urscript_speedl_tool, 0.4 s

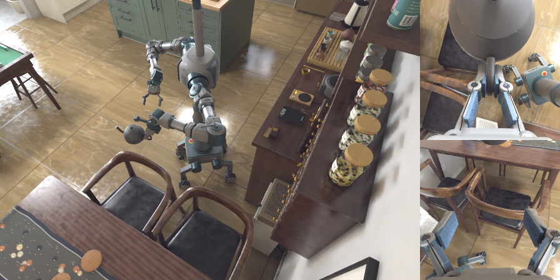R -401 1224 1186, -12 41 -90, -99 2 14, 96. L -378 1176 895, -46 88 12, 26 1 97, 8. Base. Camera 2268, -1 81 59, 100 1 0

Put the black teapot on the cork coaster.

speedl(in_tool([0.000, 0.000, -0.001, 0.00, 0.00, 0.00]), a=5) # right
rq_move(1) # right
speedl(in_tool([0.000, 0.000, 0.000, 0.00, 0.00, 0.00]), a=5) # left
rq_move(254) # left
set_base([0.055, 0.056, -0.263])
